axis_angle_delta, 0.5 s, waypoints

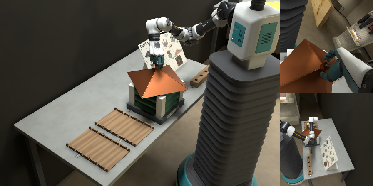R 385 -253 293, 5 -1 -100, 14 99 0, 45, tips 15 17 124, 24 76 125, 6 77 125, -10 41 65, -21 39 60. Base. Camera 1071 1164 1222, -31 -75 -58, -93 37 1

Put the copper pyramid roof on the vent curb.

position: 0.2 -0.1 -0.2; rotation: 0.05 0.07 -1.00 31.5; gripper: 4.5; thumb: 0.0 0.0 0.0; index: 0.0 0.0 0.0; middle: 0.0 0.0 0.0; ring: 0.0 0.0 0.0; little: 0.0 0.0 0.0
base: 0.0 0.0 0.0
